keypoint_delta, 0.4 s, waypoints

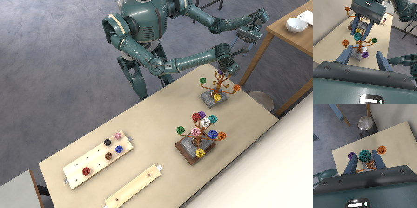R 368 716 646, 48 84 26, 47 0 -89, 44. L 411 674 747, -56 49 -67, -77 -1 64, 70. Base. Camera 945, -2 85 53, 100 3 0

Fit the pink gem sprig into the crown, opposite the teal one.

R471454487504500498501499497 L500500500 B500500500
